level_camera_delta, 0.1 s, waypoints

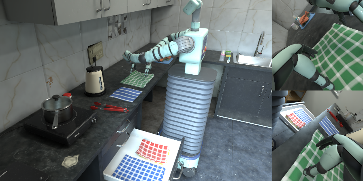R 132 713 1772, 0 100 0, -42 0 -91, 66, tips 13 0 104, 18 78 106, 3 79 105. L -12 691 1801, 0 100 0, -42 0 -91, 81, tips 13 10 103, 18 -89 104, 4 -89 105. Base. Camera 1597, 1 45 89, 100 -2 0

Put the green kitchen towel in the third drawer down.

R500499499500502500499t500501500i500500500m500500500 L500498500500500500499t500500500i499500500m500500500 B500500500
